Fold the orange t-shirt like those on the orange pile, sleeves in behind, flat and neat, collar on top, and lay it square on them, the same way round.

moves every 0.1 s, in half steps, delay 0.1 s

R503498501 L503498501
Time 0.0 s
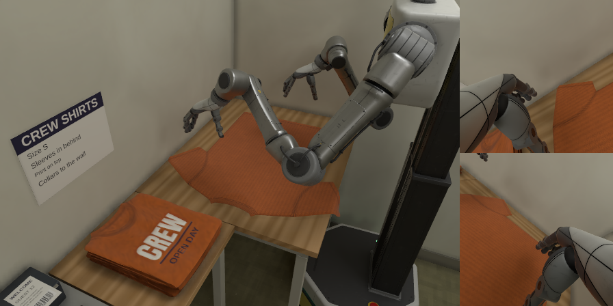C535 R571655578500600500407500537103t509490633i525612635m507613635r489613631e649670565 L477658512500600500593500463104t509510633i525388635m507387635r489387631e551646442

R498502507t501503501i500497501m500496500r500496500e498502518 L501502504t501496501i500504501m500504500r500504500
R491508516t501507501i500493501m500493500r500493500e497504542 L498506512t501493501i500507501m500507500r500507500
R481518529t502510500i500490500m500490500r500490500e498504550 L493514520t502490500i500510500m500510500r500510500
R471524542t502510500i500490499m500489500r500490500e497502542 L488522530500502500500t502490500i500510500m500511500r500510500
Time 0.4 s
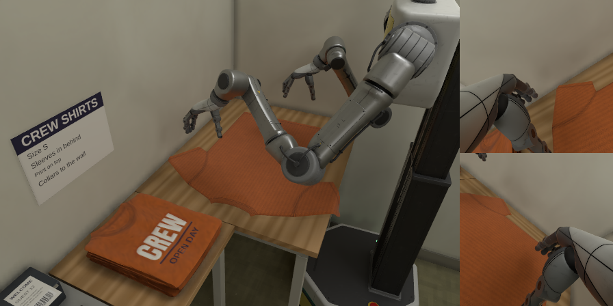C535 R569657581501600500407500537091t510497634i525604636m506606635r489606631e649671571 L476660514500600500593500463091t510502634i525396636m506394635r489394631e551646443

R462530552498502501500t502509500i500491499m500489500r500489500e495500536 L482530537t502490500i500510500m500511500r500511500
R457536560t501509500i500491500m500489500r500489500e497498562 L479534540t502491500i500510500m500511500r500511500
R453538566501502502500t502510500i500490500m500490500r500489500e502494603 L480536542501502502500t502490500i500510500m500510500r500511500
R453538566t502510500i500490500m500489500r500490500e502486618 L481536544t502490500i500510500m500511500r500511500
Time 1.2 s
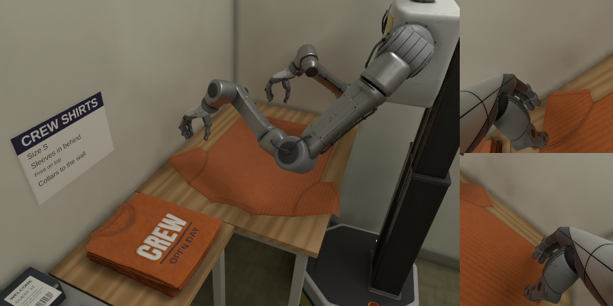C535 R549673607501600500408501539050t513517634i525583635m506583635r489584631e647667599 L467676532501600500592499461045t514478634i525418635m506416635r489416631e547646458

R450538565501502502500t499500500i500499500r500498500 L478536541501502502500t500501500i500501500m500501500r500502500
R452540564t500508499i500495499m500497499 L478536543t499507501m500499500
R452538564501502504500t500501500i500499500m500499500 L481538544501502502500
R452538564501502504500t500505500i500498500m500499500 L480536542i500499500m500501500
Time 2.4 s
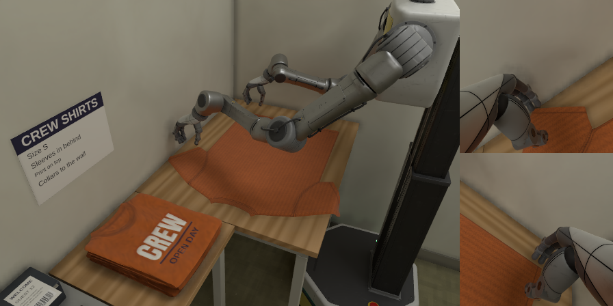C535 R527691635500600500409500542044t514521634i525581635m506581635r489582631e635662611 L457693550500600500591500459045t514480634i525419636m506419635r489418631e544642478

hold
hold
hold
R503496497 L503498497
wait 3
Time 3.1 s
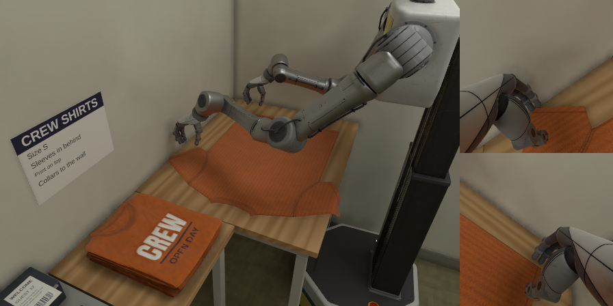C535 R528690634500600500409500542044t514521634i525581635m506581635r489582631e635662611 L457693550500600500591500459045t514480634i525419636m506419635r489418631e544642478

R494510511500502500500 L494510502500502500500
R485524523 L487522505
R480538532 L484534509
R481546533 L484542509500500500500
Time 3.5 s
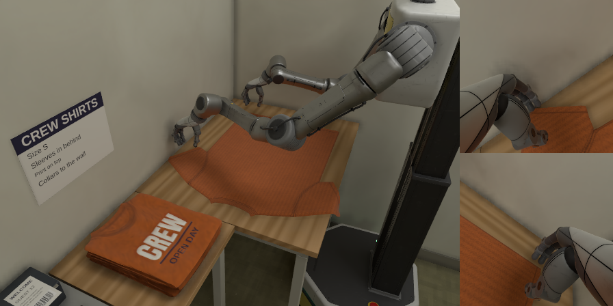C535 R525695639500600500409500542044t514521634i525581635m506581635r489582631e632661612 L454697551500600500591500458045t514480634i525419636m506419635r489418631e543641481

R485552527 L487546505
R488554520 L493546503
R493550509 L498540501
R498542505 L502532499
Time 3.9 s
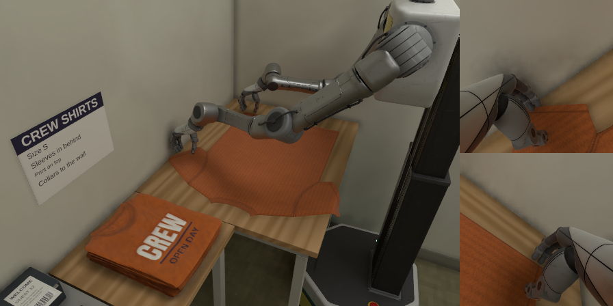C535 R522707643500600499409501542044t514521634i525581635m506581635r489582631e630660612 L452707552500600500591500458045t514480634i525419636m506419635r489418631e543639488

R501522502 L502518499
R502506499
hold
hold
hold
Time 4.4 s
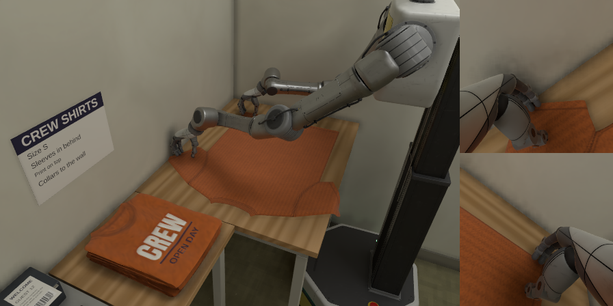C535 R521710644500600500409500542044t514521634i525581635m506581635r489582631e630660611 L452710553500600500591500458045t514480634i525419636m506419635r489418631e543638490

hold
R502500499 L503498497
R502502499 L503500497
R501504497
L502500499
R502500499 L502500499
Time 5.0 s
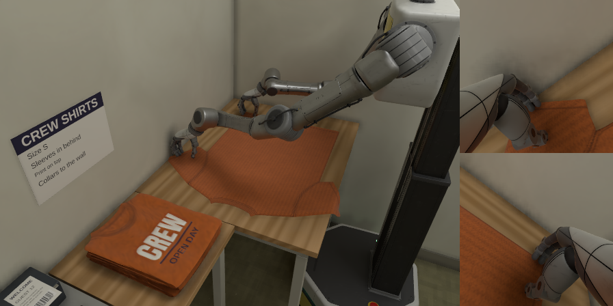C535 R521711644500600500409500542044t514521634i525581635m506581635r489582631e630660611 L452710552500600500591500458045t514480634i525419636m506419635r489418631e543638490

R502500499 L504500499
R502502499 L504500499
hold
R501500497
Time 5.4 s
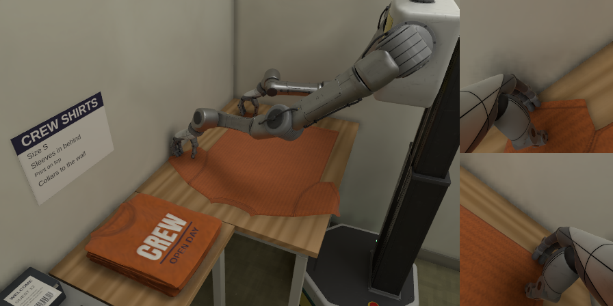C535 R521712644500600500409500542044t514521634i525581635m506581635r489582631e630660611 L452711552500600500591500458045t514480634i525419636m506419635r489418631e543638490

L504500499
R501502497t500499500 L504502499
hold
hold
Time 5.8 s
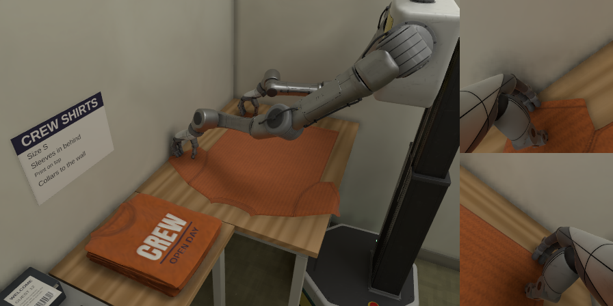C535 R521712644500600500409500542044t514521634i525581635m506581635r489582631e629660611 L452712553500600500591500458045t514480634i525419636m506419635r489418631e543638491

hold
hold
R504502499t500499501 Li501500500
Ri500501501m500500501
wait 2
L501500497
L501502497
Rt500498500
R501504497i500500499 L504502499i499500500
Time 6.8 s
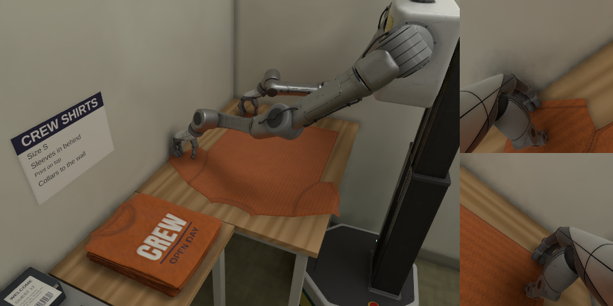C535 R521712644500600500409500542044t514521634i525581636m506581636r489582631e630660611 L452712552500600500591500458045t514480634i525419635m506419635r489418631e543638491

Lm500499500
hold
Rm501501500
Lm500499501
hold
Rt500498500m500501500
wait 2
R504504499t500501500m500499500r500498500 Lt500498500i500501500m500502500r500502500
R506504498t501504500i500496500m500495500r500495500 L505502496t501495500i500505500m500505500r500505500
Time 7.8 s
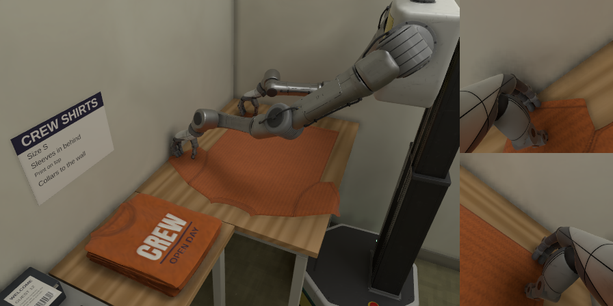C535 R521712644500600500409500542044t514521634i525581635m507581635r489582631e629660611 L452712553500600500591500458044t514480634i525419635m506419635r489418631e543638491

R507504495t501505500r500495500 L507502495r500505500
R507504495m500496500r500495500 L509502494t501496500i500505500m500505500r500505500
R507504495t501504500i500496500m500496500r500495500 L509502494t501496500i500505500m500505500r500505500
R507504497t501504500m500496500r500495500 L509502494i500505500m500505500r500505500
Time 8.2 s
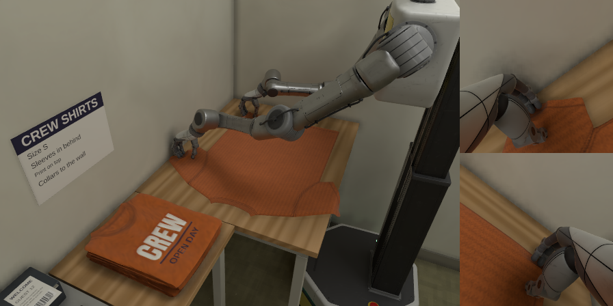C535 R522712643500600500409500542035t514525634i525577635m507576635r489575631e630660611 L453712552499600500591501458034t514475634i525424635m506425635r489425631e544639490

R507504497i500496500m500496500r500495500 L509504494t501496500i500505500m500505500r500505500
R509504494t501504500i500496500m500496500r500495500 L509504494t501496500i500505500m500505500r500505500
R509504494m500496500r500495500 L509504494i500505500m500505500r500505500
R507504495t500503500i500496500m500496500r500495500 L509504494t501496500i500505500m500505500r500505500
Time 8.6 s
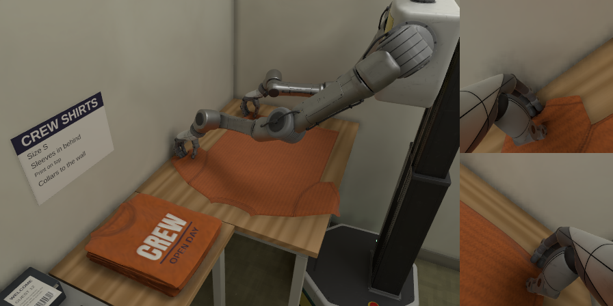C535 R524712643500600500409500542025t515530634i525572635m507571635r489569631e632661610 L454712552499600500591501458023t515470634i525430635m506432635r489432631e545640488

R507504495t500503500i500496500m500496500r500495500 L509504494499500498500t501496500i500505500m500505500r500505500
R507504495m500496501r500495500 L509504494i500505500m500505500r500505500
R507504495t500502501i500496501m500496501r500495500 L509504494t501496500i500505500m500505500r500505500
R509504494t500502500i500496500m500496500r500495500 L508504493t501496500i500505500m500505500r500505500
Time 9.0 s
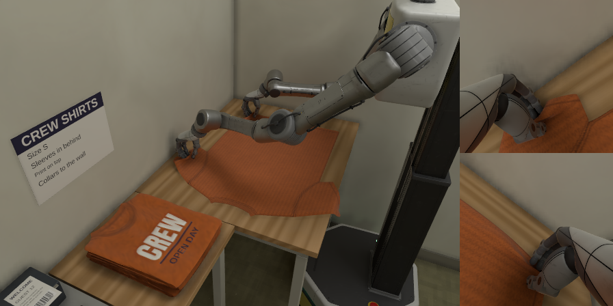C535 R524712642500600500409500542017t516534634i525568635m507565635r489562632e633661610 L455712551500600500590500457013t516466634i525436635m506438635r489438631e545641487

R509506496t500503500i500495500m500495500r500494500 L510504492i500505500m500505500r500505500
R509506496t501503500i500494499m500495500r500494500 L510504492t501496500i500505500m500505500r500505500
R509504494i500495500m500495500r500494500 L509504494t501496500i500505500m500505500r500505500
Rt500502501i500495500m500495500r500494500 Li500505500m500505500r500506500
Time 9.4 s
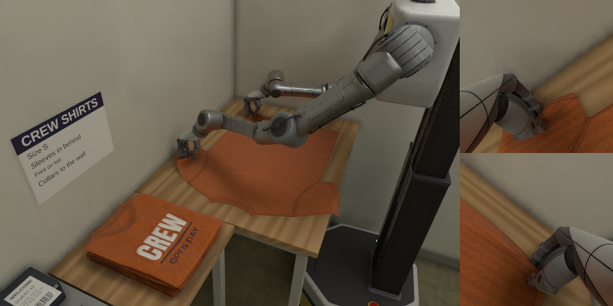C535 R526712642500600500409500542006t517538634i525562635m507560635r489555632e634662610 L456712551500600500591500457002t517462634i525442636m506444635r489444632e546643485

Rt500503501i500495500m500495500 Lt501496501i500506500m500505500
R502506499t501504500i500494500m500495500 Lt501495500i500506499m500505500
Rt501506500i500494500m500494500 Lt501493500m500502500
R504506499t500502500i500493499m499499500 Lt501488497i498507498m500505498
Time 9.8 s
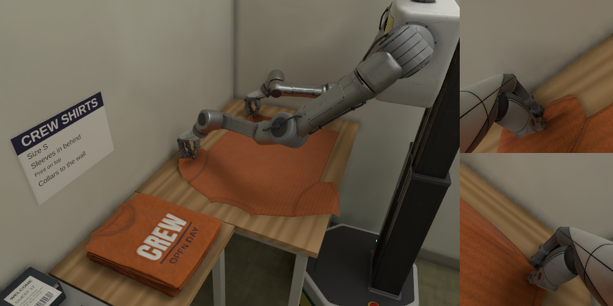C535 R526712642499600500409500542002t516538635i525558636m507556636r489551632e634662610 L456712551500600500590500457000t516462636i526446636m507446637r489448632e546643485

Rt501510497i499493497m499496498 Lt504471489i495515494m499510495
Rt503528489i496484493m499490495 Lt506457478i493524488m498515492
Rt506542479i494477489m499485493 Lt507453474i494526486m498516491
Rt507546475i493475487m499484491 Lt507453474i496527486
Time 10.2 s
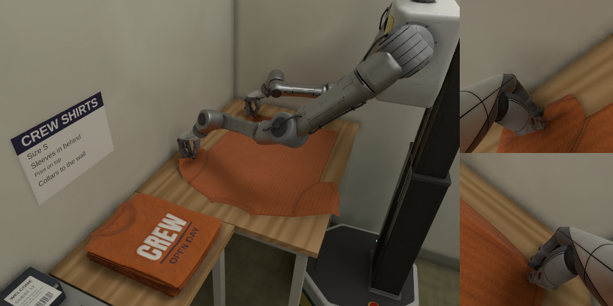C535 R526711642500600500409500542000t517539635i526555636m507557636r489551632e634662610 L456712550500600500590500457000t517461636i524447635m508447636r489448632e546643485

Rt506546475i493475487 Lt507454474
Rt506545475 Lt507454474i492525486
Rt506545475m501485492 Lt507453474
Rt506544475m502486493 Lt507453474
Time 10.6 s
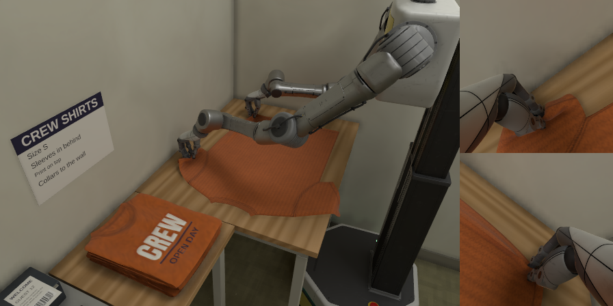C535 R526712642500600500409500542000t517540635i525555636m505555635r489551632e634662610 L456712551500600500590500457000t517460635i526447635m507447636r489448632e546643485

Rt506544476 Lt507454474
Rt506545475i493474487m497485492 Lt507454474
Rt506545475 Lt507454474
Rt506545475 Lt507454474
